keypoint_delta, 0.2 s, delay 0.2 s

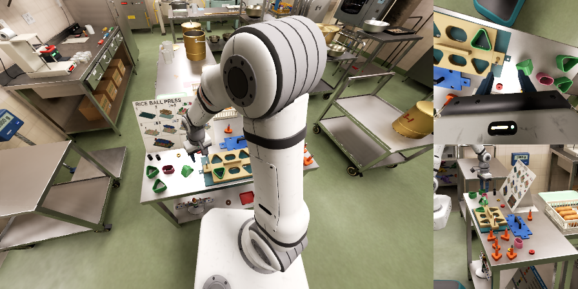R -81 584 392, 1 100 0, -86 1 -51, 54. Camera 735, 0 78 62, 100 0 0

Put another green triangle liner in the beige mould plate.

R453524516555489490526499445
